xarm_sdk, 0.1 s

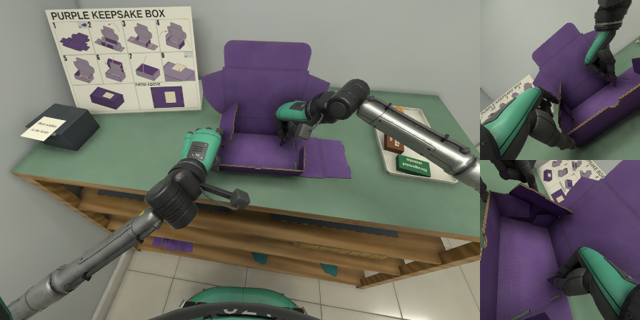R 535 -98 44, 10 -2 -99, 69 72 6, 0, tips 13 42 124, 16 53 126, 6 45 62, -10 43 56, -22 42 50. L 447 76 79, 57 -8 -82, -81 10 -57, 54, tips 14 -1 126, 14 -95 126, 6 -44 70, -10 -41 62, -22 -40 56. Base. Head 3 47. Camera 117 5 471, 61 3 -79, 5 -100 0
right.set_servo_cartesian([534.9, -97.6, 44.4, 176.5, 4.9, 136.1])
right.set_gripper_position(0)
right.move_thumb(13.4, 41.6, 123.9)
right.move_index(16.3, 52.9, 126.0)
right.move_middle(6.4, 44.6, 62.5)
right.move_ring(-10.3, 43.1, 55.7)
right.move_little(-22.0, 41.9, 50.4)
left.set_servo_cartesian([446.7, 75.6, 78.7, -145.1, -0.3, -97.5])
left.set_gripper_position(474)
left.move_thumb(14.5, -0.8, 125.9)
left.move_index(13.7, -95.0, 126.3)
left.move_middle(6.3, -43.7, 69.9)
left.move_ring(-9.7, -40.6, 62.3)
left.move_little(-21.6, -39.7, 56.5)
base.move(0.0, 0.0, 0.0)
head.move(2.9, 47.1)

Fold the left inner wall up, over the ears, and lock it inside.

right.set_servo_cartesian([534.8, -97.6, 33.1, 176.9, 4.6, 136.3])
right.move_thumb(18.4, 70.6, 110.0)
right.move_index(22.8, 21.4, 109.5)
right.move_middle(6.4, 44.6, 62.4)
right.move_ring(-10.4, 43.3, 55.6)
right.move_little(-21.4, 41.5, 50.7)
left.set_servo_cartesian([444.6, 68.6, 77.7, -143.6, -0.1, -90.5])
left.set_gripper_position(154)
left.move_thumb(15.5, -24.8, 125.9)
left.move_index(15.7, -69.0, 127.3)
left.move_middle(6.3, -43.7, 67.1)
left.move_ring(-9.7, -40.6, 59.3)
left.move_little(-20.5, -40.4, 54.5)
head.move(3.0, 47.1)
